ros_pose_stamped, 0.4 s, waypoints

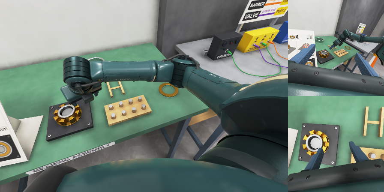R 511 -29 104, 47 6 -88, 12 -99 0, 72. L 288 317 309, 56 -83 -7, -83 -56 3, 110. Base. Head -31 48. Camera 97 -41 497, 57 -35 -74, -52 -85 0
right_pose: {position: {x: 0.5113, y: -0.0292, z: 0.1045}, orientation: {x: -0.968, y: -0.060, z: -0.243, w: 0.017}}
right_gripper: {position: 0.0715}
left_pose: {position: {x: 0.2883, y: 0.3168, z: 0.3092}, orientation: {x: 0.651, y: -0.333, z: 0.598, w: 0.329}}
left_gripper: {position: 0.1100}
base: {forward: 0.0000, left: 0.0000, turn_left: 0.000}
head: {pan: -0.550, tilt: 0.831}

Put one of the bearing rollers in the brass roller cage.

right_pose: {position: {x: 0.4861, y: -0.1086, z: 0.0745}, orientation: {x: -0.978, y: -0.010, z: -0.210, w: 0.002}}
right_gripper: {position: 0.0315}
left_pose: {position: {x: 0.2884, y: 0.3168, z: 0.3092}, orientation: {x: 0.651, y: -0.333, z: 0.597, w: 0.329}}
base: {forward: 0.0001, left: 0.0000, turn_left: 0.000}
head: {pan: -0.548, tilt: 0.830}
